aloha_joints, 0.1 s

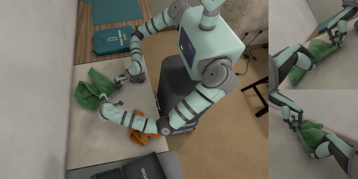R joints 55 28 -68 108 39 -106 145, 488 -7 851, 25 30 -92, 92 -37 13, 0, tips 12 32 105, 14 44 106, 5 38 53. L joints 48 27 -27 71 106 -74 -18, 563 64 863, -11 -37 -92, -48 83 -28, 0, tips 13 -33 103, 14 -45 104, 6 -38 53. Torso joints 249. Base. Camera 426 501 1648, -4 -51 -86, -98 17 -5
[0.841, 0.471, -0.464, 1.232, 1.843, -1.286, -0.307, 0.00, 0.013, -0.033, 0.103, 0.014, -0.045, 0.104, 0.006, -0.038, 0.053, 0.964, 0.497, -1.193, 1.891, 0.684, -1.847, 2.539, 0.00, 0.012, 0.032, 0.105, 0.014, 0.044, 0.106, 0.005, 0.038, 0.053, 0.249, 0.000, 0.000, 0.000]

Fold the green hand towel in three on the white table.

[0.841, 0.470, -0.464, 1.229, 1.843, -1.286, -0.310, 0.14, 0.013, -0.019, 0.104, 0.013, -0.060, 0.105, 0.006, -0.037, 0.059, 0.964, 0.498, -1.193, 1.893, 0.684, -1.848, 2.539, 0.13, 0.013, 0.019, 0.105, 0.013, 0.060, 0.106, 0.005, 0.038, 0.059, 0.249, 0.000, 0.000, 0.000]
